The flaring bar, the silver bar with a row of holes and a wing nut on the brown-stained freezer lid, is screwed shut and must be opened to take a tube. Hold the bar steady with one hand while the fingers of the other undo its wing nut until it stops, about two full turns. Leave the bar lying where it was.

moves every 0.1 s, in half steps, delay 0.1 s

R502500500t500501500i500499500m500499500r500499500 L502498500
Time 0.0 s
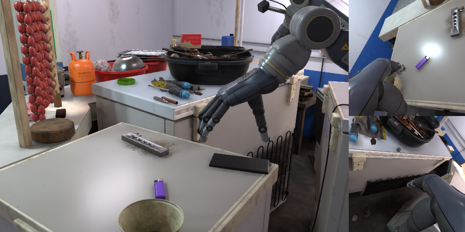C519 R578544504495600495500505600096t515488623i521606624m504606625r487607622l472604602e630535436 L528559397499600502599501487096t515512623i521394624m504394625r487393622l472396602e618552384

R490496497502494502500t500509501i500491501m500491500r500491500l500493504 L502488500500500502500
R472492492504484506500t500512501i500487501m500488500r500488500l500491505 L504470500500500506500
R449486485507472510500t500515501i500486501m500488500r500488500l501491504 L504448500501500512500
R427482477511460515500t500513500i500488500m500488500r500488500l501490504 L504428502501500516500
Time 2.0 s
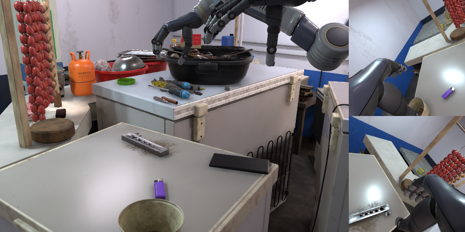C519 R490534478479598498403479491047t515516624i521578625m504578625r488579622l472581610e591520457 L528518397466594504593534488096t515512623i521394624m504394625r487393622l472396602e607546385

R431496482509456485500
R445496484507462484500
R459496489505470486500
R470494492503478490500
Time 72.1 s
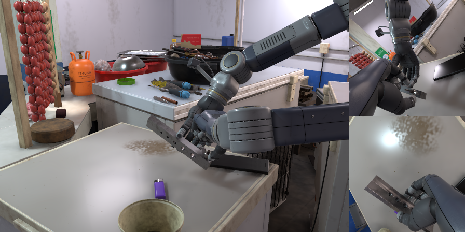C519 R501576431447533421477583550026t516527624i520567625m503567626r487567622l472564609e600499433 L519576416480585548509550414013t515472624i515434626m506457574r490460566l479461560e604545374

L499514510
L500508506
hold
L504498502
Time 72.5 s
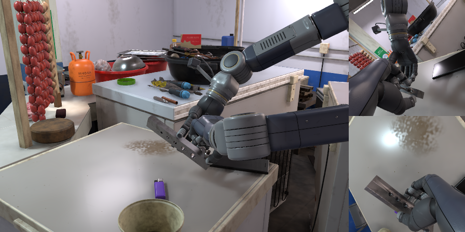C519 R501576431447533421477583550026t516527624i520567625m503567626r487567622l472564609e600499433 L518578417480585548509550414013t515472624i515434626m506457574r490460566l479461560e603544374

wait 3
L504498502500498500500t500497501i500506500
L504498502500496498500
L504498502500492496500t499496500
L502498502502488494500t500496499i501504499
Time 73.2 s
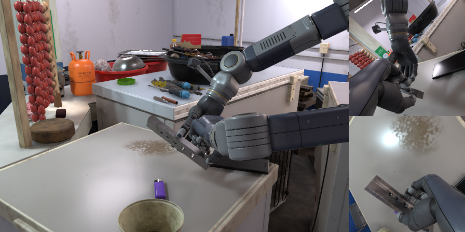C519 R501576431447533421477583550026t516527624i520567625m503567626r487567622l472564609e600499433 L518579417480586547512550414008t516470625i516439626m506457574r490460566l479461560e604545374

L502498502505478490500t500491497i501509497m500500498r500500498l500500498
L504498502507468482500t500498500i499500500m501500500r500500501l501500500
L504498502512454475500t500501500i499499500m500500501r500500501
L504498500514440467500t502496499i501504499m500500501r499500500l501500500
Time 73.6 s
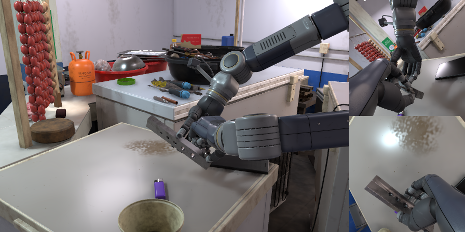C519 R501576431447533421477583550026t516527624i520568625m503567626r487567622l472564609e600499433 L518579417480586547534551421004t514467624i516441625m506457573r490460566l479461559e612551376

L504498500516432463500t502490497i501510497m500500497r500500497l500500497
L504498502516432463500
L504498502516432463500i502510497m500500497r500500497
L502498502516432463500t502493498i501508497m500500497r500500497l501499497
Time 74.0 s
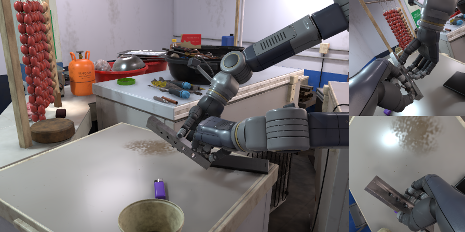C519 R502576431448533421477583550026t516527624i520568625m503567626r487567622l472564609e600499433 L518579417480586547579543456002t514466624i516442625m506456571r490460563l479461557e625557381

L502498502516432465500t502494499i501506498m500500497
L502498502516434465500t502496499i501505498m500500497r500500497
L504498502516434463500m500500497l500499498
L504498502516432463500t501497499i500503499r500499498
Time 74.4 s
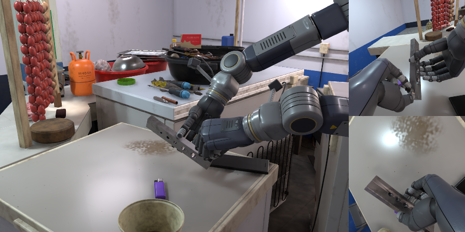C519 R501576431448533421477583550026t516527624i520568625m503568626r487567622l472564609e600499433 L518579417479585548598521505002t515466624i516442625m506456568r490460560l479460554e630559385

L502498500514432463500i500504499l500499500
L502498500514432463500t501495499i500506499r500498499
L502498500516432461500i501507498m500499499l500500499
L502498500516430461500i501506498
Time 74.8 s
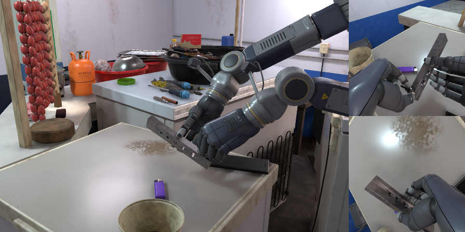C519 R501576431448533421477583550026t516527624i520568625m503568626r487567622l472564609e600499433 L518579417479585547584491553003t515466624i516442625m507456566r490458558l479459553e624556391

L502498502516432463500t501497499i500504499l500500499
L502498502516432463500t501498499i500502499m500500501r499500501l500500501
L502498500516432461500i500501500m500501502r500501502l500500502
L502498502516432461500t502499500m500501503r500501503l501501503
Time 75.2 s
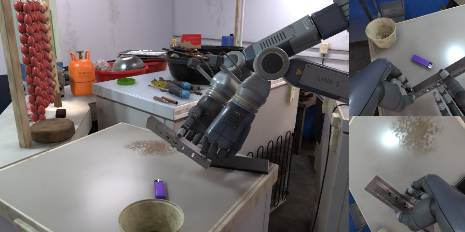C519 R501576431447533421477583550026t517527624i520568625m503568626r487567622l472564609e600499433 L518579417479585548541463584004t514467624i516442625m507455566r490458559l478459553e612549399

L502498502514436463500t502496499i501503499
L504496502514440467500i501504498l500500501
L504496500512452473500i500504499r500500499
L502496500507464480500t502495499i500505499l500500499
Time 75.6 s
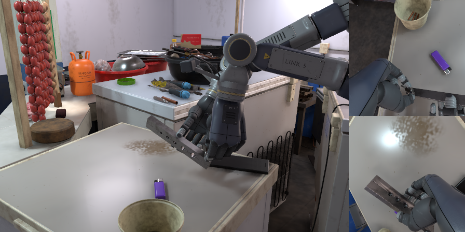C519 R501576431447533421477583550026t517527624i520568626m503568626r487567622l472564609e600499433 L518579417479585548488449585003t515467624i516442625m507456568r490459561l479460555e601538405

L502498500505480490500t502491498i501509497m500500498r500499498l500500498
Lt502492498m500500497r500499497
Lt502495499i501506498m500500497l500499498
L504498500500500500500t502496499i501504499m500499498
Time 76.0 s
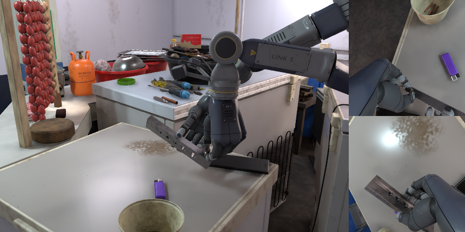C519 R501576431447533421477583550026t517527624i520568626m503568626r487567622l472564609e600499433 L518579417479586547474448582002t515466624i516442625m507456566r490458558l478460553e599536406

Lt501497499i500503499
L502498500500502500500t500499500i500501500m500500501l500500501
L500498498498506502500t500501500i500500499r500500501l500501501
L502498498495520512500t500502500i500499500
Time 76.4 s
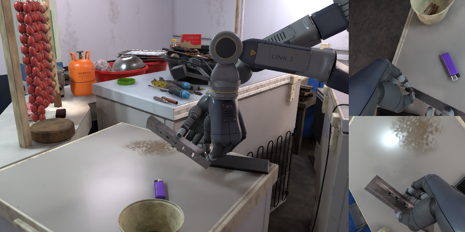C519 R501576431448533421477583550026t517527624i520568626m503568626r487567622l472564609e600499433 L518579417480586547476449582004t514467624i516441625m507456566r490458558l478459553e599536406

L504496498491540523500t500503500i499497500
L504490496484564537500t500504500i499496500
L506484492479584547500i499495500m500500502r500501502l501500501
L509480491479592551500i500496500m500501505r500500503l501501503
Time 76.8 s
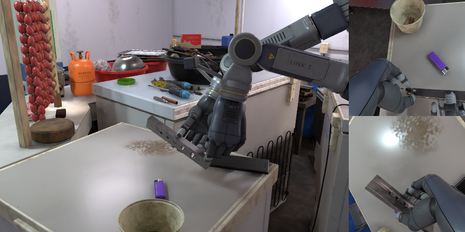C519 R501576431448533421477583550026t517527624i520568626m503568626r487567622l472564609e600499433 L518577416479586547527459587009t514471624i515437625m507456567r490458559l478460554e610547400

L509478491479594553500t501502500m500501505r499499504l501502503
L509478489479594553500i500498500m499500505r499500503l501501503
L507480490479592551500m499500502r500500502l500500502
L504486492479584549500m500500502r500500502l500500502e545518455
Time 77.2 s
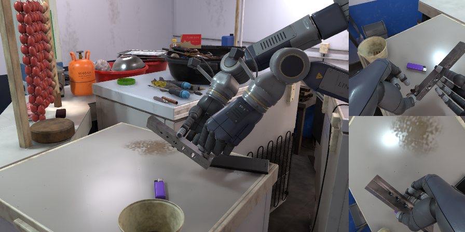C519 R501576431447533421477583550026t517527624i520568626m503568626r487567622l472564609e600499433 L519573414480586548588494548012t515472624i515434625m506457573r490458563l479461557e626557389

L504494496481576545500r500500502e528510462
L504500500483572541500r500501501l500500502
L502500500484572539500m500499501r500501501
L500500500484572539500
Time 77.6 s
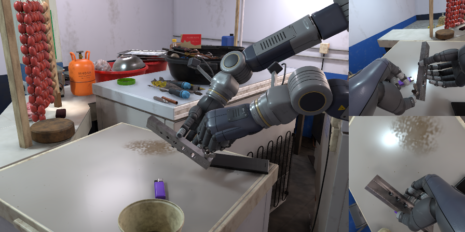C519 R501576431447533421477583550026t517527624i520568626m503568626r487567622l472564609e600499433 L520572413480586547596527493013t515473624i515433625m507457574r490459565l478461560e630558382

L500498500483572541500r500501501
L502498500483576543500
L502498500483580543500
L502500500481584545500
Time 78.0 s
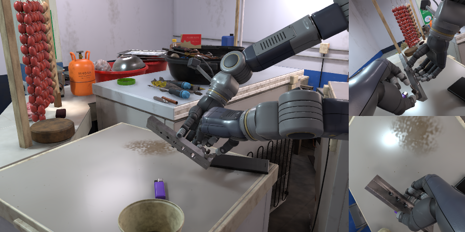C519 R501576431447533421477583550026t517527624i520568626m503568626r487567622l472564609e600499433 L519572413479586547564548441013t515473624i515433625m507456574r490460566l478461560e620555377

L502500502481582545500
L502500504484566537500
L502504506488546527500
L499514510493524514500
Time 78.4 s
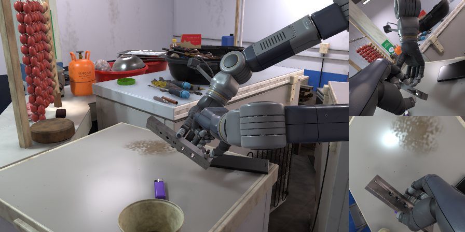C519 R501576431447533421477583550026t517527624i520568626m503568626r487567622l472564609e600499433 L519573414479585547514551415013t515473624i515433625m507456574r490460566l478461560e606546373

L499522516498508504500
L499524516
L497518512
L500508506
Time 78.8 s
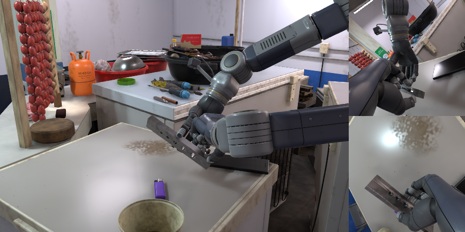C519 R501576431447533421477583550026t517527624i520568626m503568626r487567622l472564609e600499433 L518578416479586547510550414013t515473624i515433625m507456574r490460566l478461560e604544374

hold
L504498502
hold
Lt500497500i500504500
L502498504498498496500
L502496504498496494500t500497500i500504500
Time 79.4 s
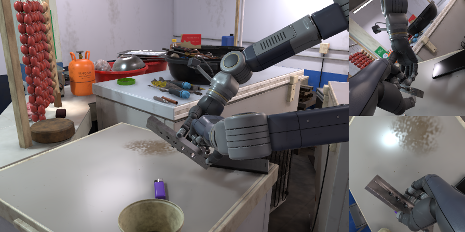C519 R501576431447533421477583550026t517527624i520568626m503568626r487567622l472564609e600499433 L518579417479586547510550414011t515471624i515435625m507456574r490460566l478461560e603544374

L502494504498492494500t500497500i500504500
L504496502500486494500
L504498502505478488500t500501500i500501500
L504498502509468483500t500492498i501508497m500500499r500500499l501499499
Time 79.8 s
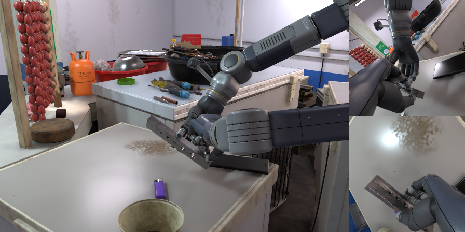C519 R501576431447533421477583550026t517527624i520568626m503568626r487567622l472564609e600499433 L518578417480587546520549415005t515468624i516440625m507456574r490460566l478461560e607547375

L504498502512452475500t500498500i500500501m499500500r500500501l501500500
L504498502512436467500t501495499i501505499m500500499r500500499l500500499
L504498502514432465500t502488496i502513495m500500497r500500497l500500498
L504498502516432465500t503484494i503518492l501500497
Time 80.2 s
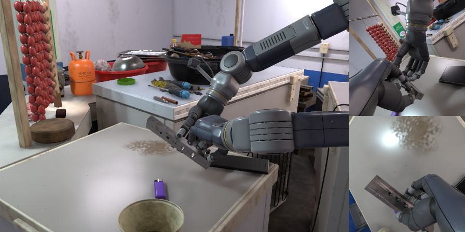C519 R501576431448533421477583550026t517527624i520568626m503568626r487567622l472564609e600499433 L518578417481587546561547436003t515467624i516441625m506456573r490460565l479461559e619554378

L502498502516430465500t502488496i502512495m500500497r500500497l501499497
L502498500514430465500t502489497i502512496m500500497r500500497
L502498502514432465500i502511496m500500497l501500498
L502498502516432463500m500500497r500500497l500500498
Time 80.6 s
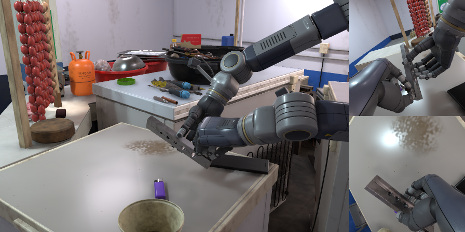C519 R501576431448533421477583550026t517527624i520568626m503568626r487567622l472564609e600499433 L518578417481587546593531481002t515466623i516443625m506456569r490460561l479460556e628558382

L504498502516430463500t502490498i501510497m500500497l500500498
L504498502514430463500t502492498i501508497m500500497r500499497l500500498
L502498502514430463500t502493498i501507498m500500497l500499498
L500498502514430463500t502496499i501505499m500500497r500499498
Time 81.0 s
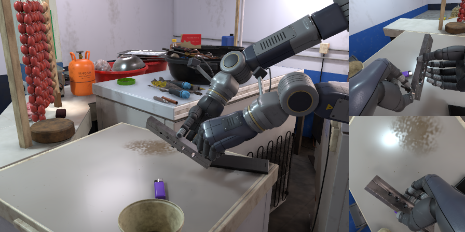C519 R501576431448533421477583550026t517527624i520568626m503568626r487567622l472564609e600499433 L518578417481587546594503533002t515466624i516442625m507456566r490459558l479460553e627557388

L502498500514430463500t502497499i500503499m500500499r500498499l500499499
L502498502514432463500t502499499i500502499m500500501r500499501l500500501
L502498502514432463500t502499500m500500503r500500502l501500502
L504498502515430461500t502499500i500501500m500501504r500501503l501501503
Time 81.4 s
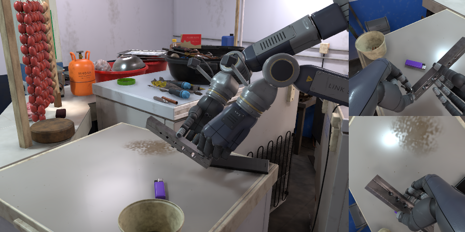C519 R501576431447533421477583550026t517527624i520568626m503568626r487567622l472564609e600499433 L518578417480586546563475574003t514467624i516442625m507456565r490458558l478459553e617552395

L504498502516430461500t503495499i501505499
L504498502516432463500t503492498i501507498m500500499r499500500l500500499
L504498502514436463500t503494498i501506498r499499498
L504498504514442465500t502495499i500505499
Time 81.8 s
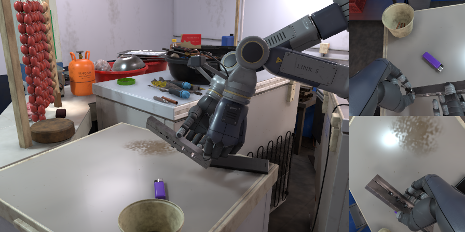C519 R501576431447533421477583550027t517527624i520569626m503568626r487567622l472564609e600499433 L518578417479586546509455589002t515466624i516442625m507456567r490459560l479460554e604542403

L504496504512452473500t502497499i500503499
L504496502507466480500t502497500m500500501r500500501l500500501
L504496502505484488500t502498500i500503499
L504496502502496496500t501499500i500502499m500500502r500501502l501500502
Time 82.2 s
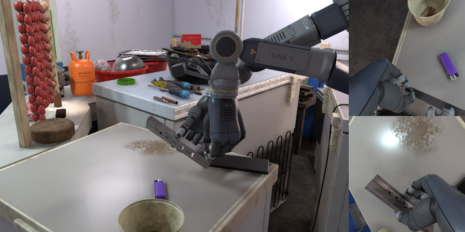C519 R501576431447533421477583550027t517527624i520569626m503568626r487567622l472564609e600499433 L518578417480587546474451583003t515466624i516441625m507456566r490458559l478460554e597534406

Li500502500m500500503r500501502
Lt501500500i500502500r500501503l501501502
L502500500i500501500r500500501
L502500500500502502500t501500500m500500499r500500499l500500499
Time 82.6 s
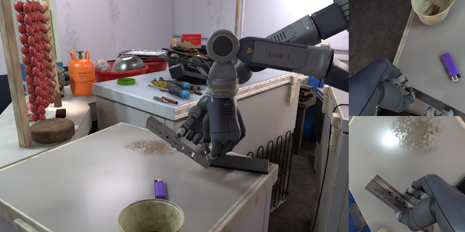C519 R501576431447533421477583550027t517527624i520569626m503568626r487567622l472564609e600499433 L518578417481587546473450582004t515467624i516441626m507456569r490459562l479460556e597534406

L502498498498508504500t500501500i500499499m500500498
L502498498495524514500t500502500i500498499
L502496498491544523500t500504500i500496500
L506490496484568537500t500505500i499495500
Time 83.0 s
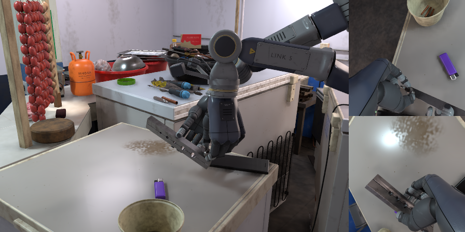C519 R501576431448533421477583550027t517527624i520569626m503568626r487567622l472564609e600499433 L517578417481587546487451586006t515468624i516439625m507456568r490459560l478460555e602539404

L508482493481588547500m500500502r500500502l500500502
L509480491479596551500m500501504r500500504l500501503
L507478488479596551500i500498500r500500504l501501504
L509478491479594551500m499501503r500500502
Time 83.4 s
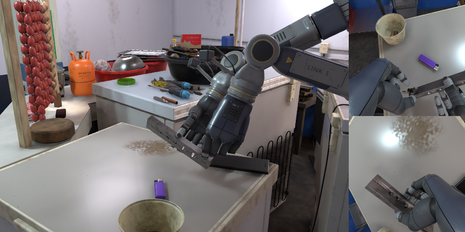C519 R502576431447533421477583550027t517527624i520569626m503568626r487567622l472564609e600499433 L518575415481587546558472577012t515472624i515435625m507457570r490459563l478461557e618553394

L509480491481592549500m499500502r500500502
L504488494481584545500m500500502l500500501
L502494498483576543500m500499502
L502500500485574541500
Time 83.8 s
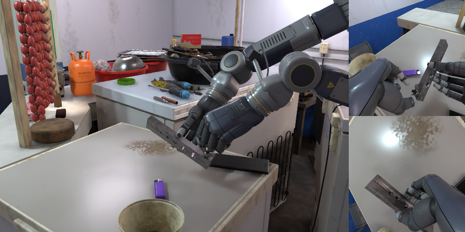C519 R501576431447533421477583550027t517527624i520569626m503568626r487567622l472564609e600499433 L519571413481587545597508525013t515473624i515433625m506457573r490459566l479461559e628558386

L502500500485572539500
L502500498486572537500
L502498500484574539500
L502498500483578541500
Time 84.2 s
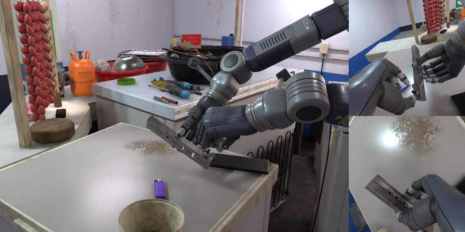C519 R501576431447533421477583550027t517527624i520569626m503568626r487567622l472564609e600499433 L519572413481587545588535470013t515473624i515433625m506456574r490459566l479461560e625557380

L502498500483582543500
L502500502483586545500
L502502502483580543500
L502502504486564535500
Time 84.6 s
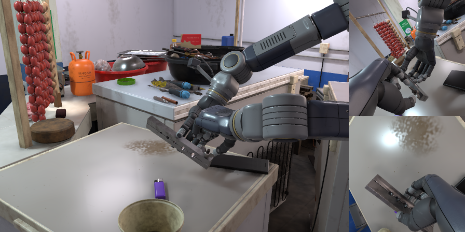C519 R501576431447533421477583550027t517527624i520569626m503568626r487567622l472564609e600499433 L519572414481587546539550423013t515473624i515433625m506456574r490459566l479461560e610549375

L502506506491542523500
L499516512495520510500
L499522516498506502500
L499522514
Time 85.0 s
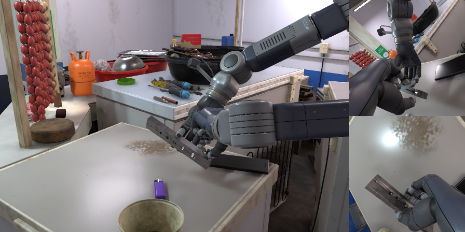C519 R501576431447533421477583550027t517527624i520569626m503568626r487567622l472564609e600499433 L518575415481586546511549413013t515473624i515433625m506456574r490459566l479461560e603544374

L499518512
hold
hold
hold
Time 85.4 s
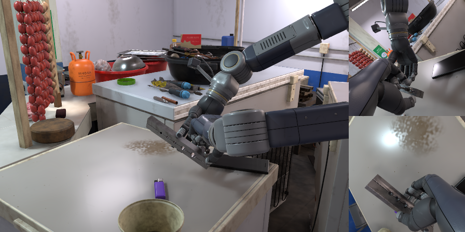C519 R501576431447533421477583550027t517527624i520569626m503568626r487567622l472564609e600499433 L518578417481587546511549413013t515473624i515433625m506456574r490459566l479461560e603544375

hold
L502496502498498498500t500496500i500504500
L502496502498496496500
L502496502500494496500t500496500i500504500
L504496502502488494500t500499500
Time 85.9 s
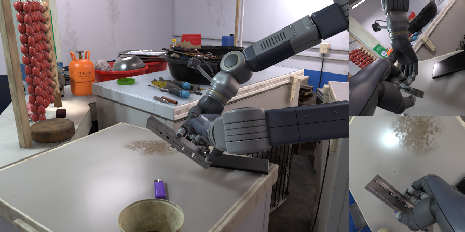C519 R501576431447533421477583550027t517527624i520569626m503568626r487567622l472564609e600499433 L518578417481587545513548413008t515469624i515436625m506456574r490459566l479461560e603544375

L504496502505478488500t501492498i501509498m500500499r500500499l500500499
L504498502507468482500t500498500i500502500m499500500r500501500l501500500
L504500502509452477500t501493498i501507498m500500499l500500499
L504498500512438469500t502484495i502515495m500500497r500500497l500499498e560538510
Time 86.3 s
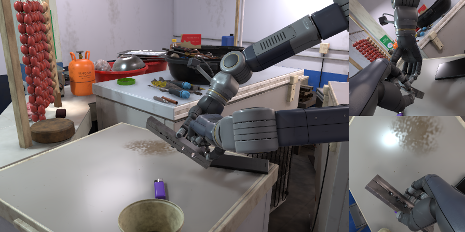C519 R501576431447533421477583550027t517527624i520569626m503568626r487568622l472564609e600499433 L518578417482587545535549420004t514467624i516440625m506456574r490460565l479461559e611550377

L504498500514432465500t503480492i503519492l501500497
L502498502514430465500t503483494i503516493m500500497l501499497
L502498504514430465500t503485495i503515494m500500497r500500497
L502498502514432465500t502486495i502513495m500500497l500500498
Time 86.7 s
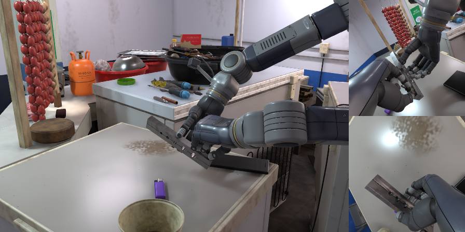C519 R501576431447533421477583550027t517527624i520569626m503568626r487567622l472564609e600499433 L518578417482588545580539455001t515465623i516442624m506456570r490460562l479460556e624557380

L504498502514432465500t502487496i501512496m500500497r500500497l500500498
L504498502514430465500t502489497i501510497m500500497r500499497l500500498
L502498502514430465500t502490497i501509497m500500497l500499498
L502498502514430465500t502492498i501508498m500500497r500499498l500499498
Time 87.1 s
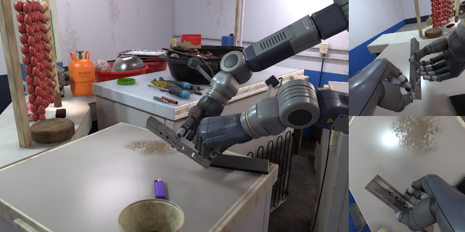C519 R501576431448533421477583550027t517527624i520569626m503568626r487568622l472564609e600499433 L518578417482587545598517506001t514465624i516442625m506456567r490459559l479460553e628558384

L502498502514430465500t502494498i501506498m500500497r500499498l500499498
L502498502514430463500t502496499i500504499m500499498l500499499
L502498502514430463500t502497499i500502499m500499500r500499500
L502500502514430463500t502498500i500501500m500500502r500500502l501501502
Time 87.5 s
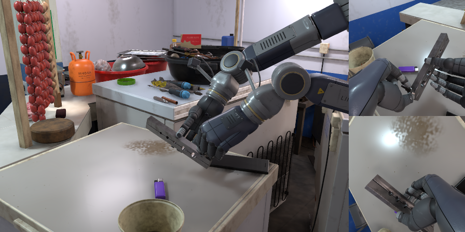C519 R501576431447533421477583550027t518527624i520569626m503568626r487567622l472564609e600499433 L518578417481587546583489555003t514466624i516442625m506455563r490458557l478459551e622555391

L502498502514430463500m500501504r500500503l501501503
L502498502515430461500i500503499
L504498502515430461500i500502499
L504498502514432463500t503499499i500501499m500500502r500501501l500500501
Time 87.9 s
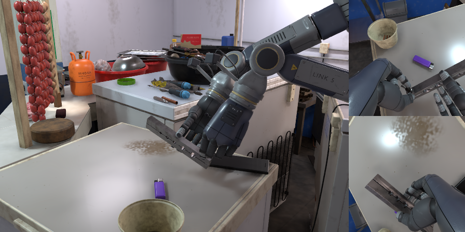C519 R501576431447533421477583550027t518527624i520569626m503568626r487568622l472564609e600499433 L517578417481587545538464585003t514466624i516441625m506456567r490458560l479459554e610547399

L504498502512434465500t502499500m500500502r500501502l500501501
L504498502512438465500t502498500m500500502l500501502
L504496502512452471500t503494499i501506499l500500501
L504496502509466481500t503490497i502510497m500500498r499499498l500499499
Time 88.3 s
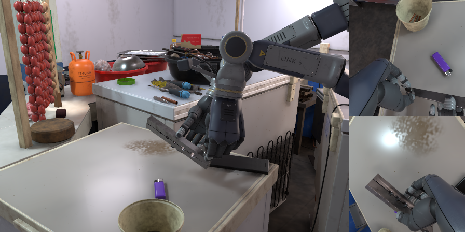C519 R501576431447533421477583550027t518527624i520569626m503568626r487568622l472564609e600499433 L517578417481587545486452587003t514466624i516440625m507456569r490459561l479460556e599536405

L506498502505482490500t503492497i502509497m500500497l501499498
L504498502500494496500t502498499i500503499m500500497r500500497l501499498
L504498500t502499500i500502500r500500499
Lm499500500
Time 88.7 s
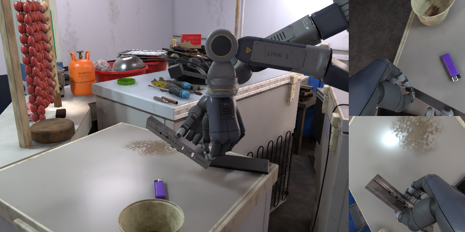C519 R501576431447533421477583550027t518527624i520569626m503568626r487568622l472564609e600499433 L518578417481588545472452583002t515465624i516441625m507456566r490459559l479459554e596534406

Li500503499m500500501r500500501l500501501
Lt501498499i500502499l500500501
L502498500502502500500t500499500i500501500m501500500r500500499l501500500
L502498500502506504500t500501500i500499500m500500499r500500499l500499499
L502498500497522512500t500502500i500498500
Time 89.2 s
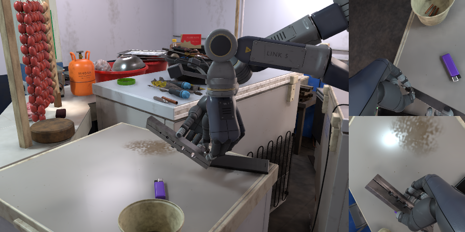C519 R501576431447533421477583550027t518527624i520569626m503568626r487568622l472564609e600499433 L518578417482587546474451583003t515466624i516440625m507456567r490459559l479459554e597534405

L504496500491542521500t501504500i500497500
L506488494486568535500t501505500i500495500
L507482490483588547500t500504500m500500502r500500502l500500502
L509480491481594551500i499497500m500499504r500501505
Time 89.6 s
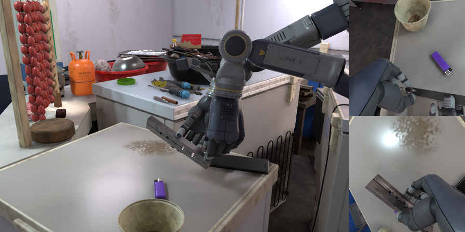C519 R501576431448533421477583550027t518527624i520569626m503568626r487568622l472564609e600499433 L518577416482587546518457588010t515471624i516436625m507456566r490459559l478459553e608546400

L509478491479596551500l501502503
L507478490481596551500t500501500m500499504r500501504l501502503
L507480490481596551500l500501502
L504486494481588549500r500500502l500500502
